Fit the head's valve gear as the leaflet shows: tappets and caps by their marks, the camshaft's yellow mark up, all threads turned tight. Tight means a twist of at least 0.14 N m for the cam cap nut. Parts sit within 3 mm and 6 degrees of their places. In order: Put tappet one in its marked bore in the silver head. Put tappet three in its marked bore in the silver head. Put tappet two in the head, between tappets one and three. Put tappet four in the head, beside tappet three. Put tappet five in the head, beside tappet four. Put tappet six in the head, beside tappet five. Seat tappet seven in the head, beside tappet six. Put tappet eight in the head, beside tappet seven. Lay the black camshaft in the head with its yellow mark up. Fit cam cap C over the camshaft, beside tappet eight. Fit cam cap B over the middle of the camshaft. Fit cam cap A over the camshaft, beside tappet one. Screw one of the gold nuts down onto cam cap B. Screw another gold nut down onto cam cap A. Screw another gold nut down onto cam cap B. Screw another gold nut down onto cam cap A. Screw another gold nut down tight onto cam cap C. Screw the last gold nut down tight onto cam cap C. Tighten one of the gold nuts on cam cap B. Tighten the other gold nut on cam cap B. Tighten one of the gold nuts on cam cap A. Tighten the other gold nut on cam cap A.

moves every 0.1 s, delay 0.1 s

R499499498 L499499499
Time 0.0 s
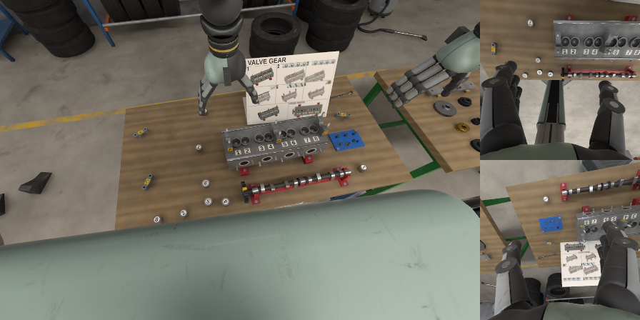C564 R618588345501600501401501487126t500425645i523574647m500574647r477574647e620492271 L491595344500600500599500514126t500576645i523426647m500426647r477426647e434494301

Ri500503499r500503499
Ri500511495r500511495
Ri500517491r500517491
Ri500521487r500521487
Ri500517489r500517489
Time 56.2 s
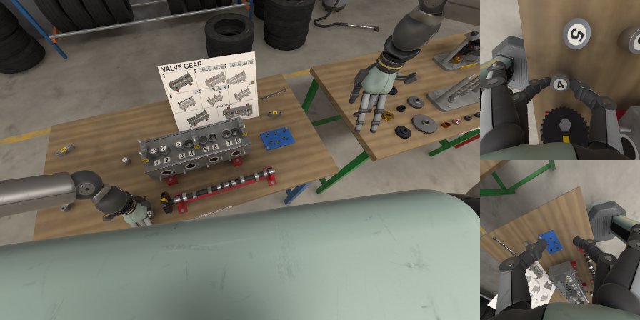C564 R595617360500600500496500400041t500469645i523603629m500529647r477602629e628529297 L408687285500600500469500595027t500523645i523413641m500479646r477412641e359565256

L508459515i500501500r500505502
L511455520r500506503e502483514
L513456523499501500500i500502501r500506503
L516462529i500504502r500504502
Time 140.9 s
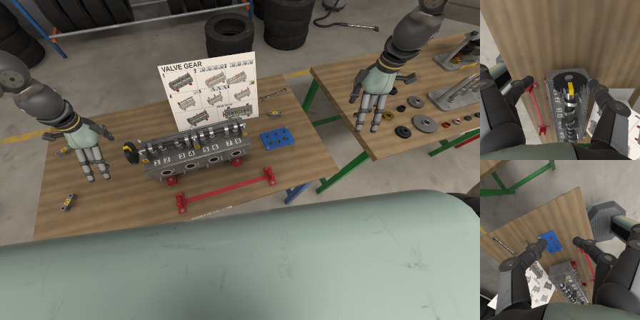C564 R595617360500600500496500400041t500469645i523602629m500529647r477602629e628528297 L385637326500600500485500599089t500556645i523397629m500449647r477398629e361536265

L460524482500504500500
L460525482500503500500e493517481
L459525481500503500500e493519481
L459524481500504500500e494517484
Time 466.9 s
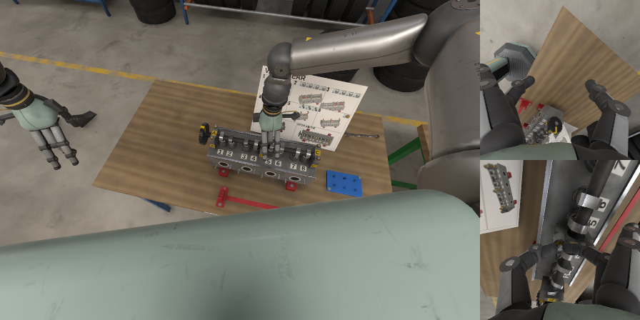C564 R525649352500600500511500401007t500487629i523597634m500512631r477598633e587544330 L373617329500600500470500595083t500552645i523398630m500451646r477398629e361528259

Rt500512492m500479486r500494504
Rm500478485
hold
Rt500513491i500499501m500477484r500497502
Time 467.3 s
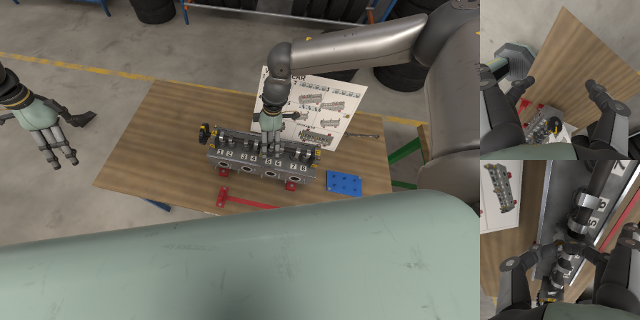C564 R525649352500600500511500401007t500487629i523596635m500511631r477591638e587544331 L373617329500600500470500595083t500552645i523398630m500451646r477398629e361528259

R501500499500504500500m500476483r500497502
R501500499500508500500
R501500500500509500500t500514490i500499501m500475482
R501500500500508500500
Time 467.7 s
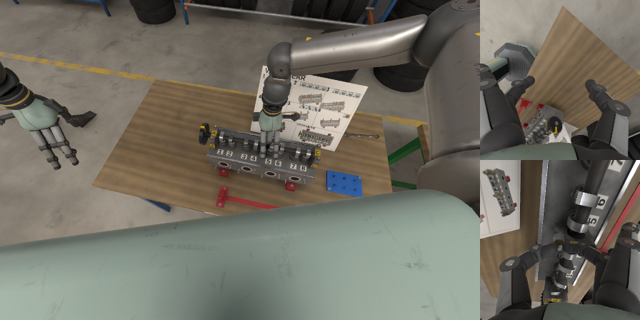C564 R525649352500600500503500400007t500487629i523595636m500511631r477588640e587544330 L373617329500600500470500595083t500552645i523398630m500451646r477398629e361528259

R501500499501505500500t500515489i500499501m500474480r500498501
hold
Rt500516488i500499501m500473479r500498501
hold
Rt500517488i500499501m500472478r500498501
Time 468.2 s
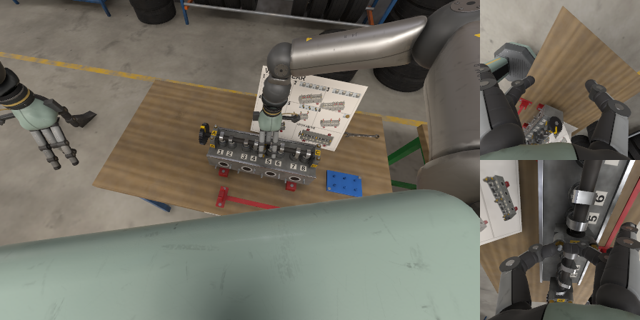C564 R525649352500600501497501400007t500487629i523593637m500511631r477586641e587545330 L373617329500600500470500595083t500552645i523398630m500451646r477398629e361528259

Rt500517487m500471477
R501500500500501500500
R501500500500506500500t500518486i500499501m500470475r500498501
R501500500500511500500
R501500500500514500500
R501500500500514500500t500519485m500469473r500498501
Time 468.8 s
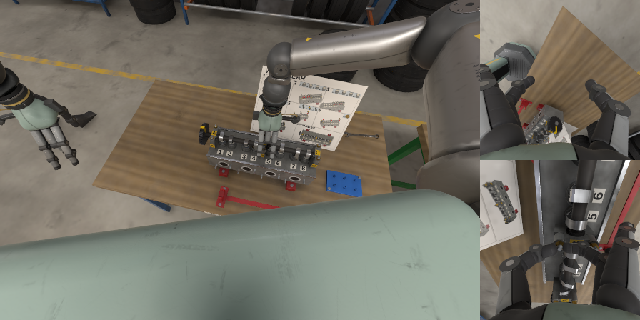C564 R525649352500600501489501401007t500487629i523592638m500512631r477584642e587546331 L373617329500600500470500595083t500552645i523398630m500451646r477398629e361528259

R501500499500514501500
R501500499500514501500i500499500m500468472r500498501
R501500500500514500500t500520484i500499501m500467471
R501500500500513500500
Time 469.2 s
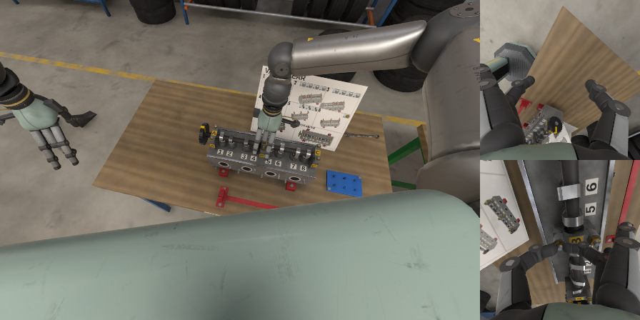C564 R525649352499600500468500405006t500487629i523591638m500512631r477582642e588547330 L373617329500600500470500595083t500552645i523398630m500451646r477398629e361528259

R501500499500508500500t500521483i500496503m500466469r500498501
Ri500498502
hold
Rt500522482i500501499m500465467r500498501
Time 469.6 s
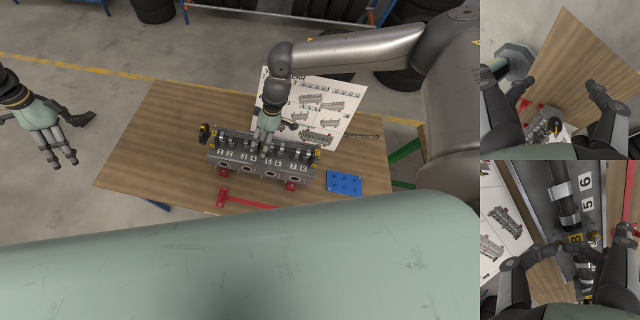C564 R525649352500600500457500410006t500487629i523589640m500511631r477581643e588548330 L373617329500600500470500595083t500552645i523398630m500451646r477398629e361528259

hold
Rt500522481i500502499m500464466r500498501
R501500500500501500500
R501500500500506500500
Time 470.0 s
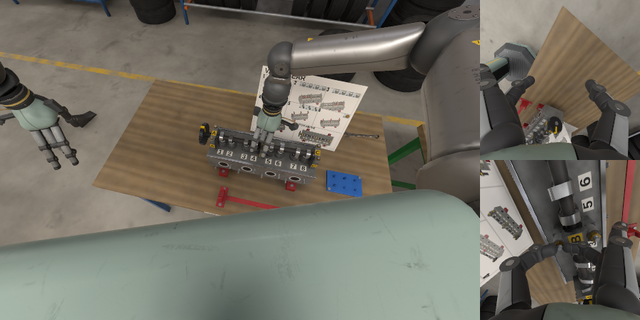C564 R525649352500600500457500410006t500487629i523586642m500511631r477579644e588548330 L373617329500600500470500595083t500552645i523398630m500451646r477398629e361528259

R501500500500510500500
R501500500500513500500
R501500500501513500500
R501500500501513500500
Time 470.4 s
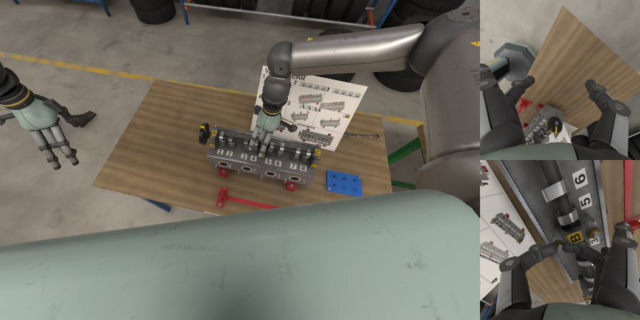C564 R525649352500600500445500416006t500487629i523589640m500511631r477579644e588549330 L373617329500600500470500595083t500552645i523398630m500451646r477398629e361528259

R501500500500513500500
R501500500500514500500
R501500500500513500500
R501500500500508500500
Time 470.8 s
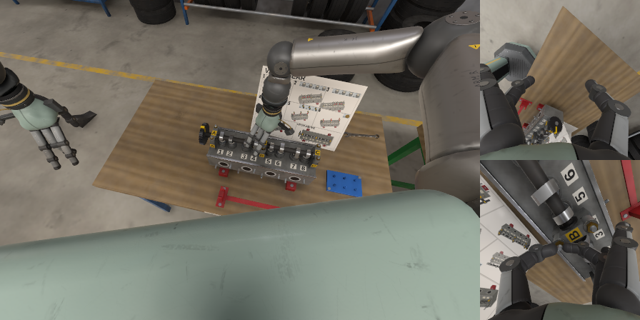C564 R525649352500600500430500429006t500487629i523589640m500511631r477579644e589550330 L373617329500600500470500595083t500552645i523398630m500451646r477398629e361528260

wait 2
Rt500518486m500470475
Rt500507496m500488494
Rt500499500m500499500
Rm500501500
Rt500499500
Rt500498500m500501500
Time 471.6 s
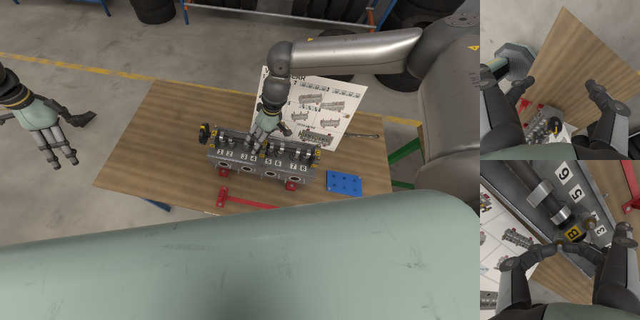C564 R525649352500600500425500434008t500486629i523589640m500512632r477579644e589550330 L373617329500600500470500595083t500552645i523398630m500451646r477398629e361528259

Rt500496500m500503500
Rt500492500i500504497m500507499r500505497
Rt500495500i500507495m500507499r500513494
Ri500510492m500504499r500521487
Rm500501500r500514491
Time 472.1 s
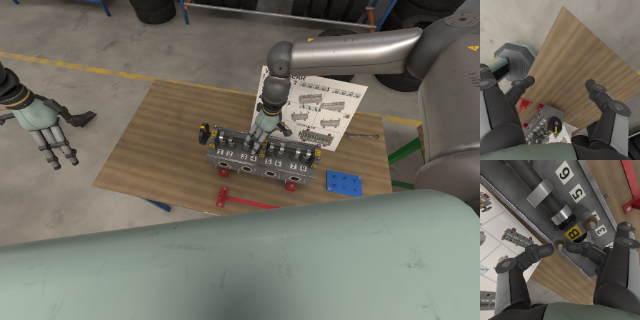C564 R525649352500600500425500434019t500481629i523592638m500518631r477584642e589550330 L373617329500600500470500595083t500552645i523398630m500451646r477398629e361528259

Rm500499500r500507494
Ri500504497
Ri500503497
Rt500501500i500504497r500505496
Ri500504497
